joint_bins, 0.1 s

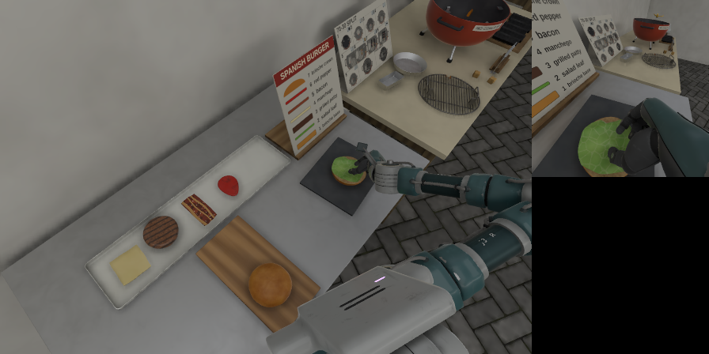R joints 48 114 -81 123 28 -45 141, 364 -545 62, 49 8 -87, 17 -98 1, 12, tips 15 27 124, 16 65 125, 6 43 72, -10 41 64, -22 40 59. Torso joints 678. Base. Camera 127 94 878, 40 -40 -83, -66 -75 4

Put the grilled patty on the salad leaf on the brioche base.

127 132 134 130 136 127 122 56 128 124 128 128 132 128 128 128 128 128 128 128 128 128 128 128 128 128 128
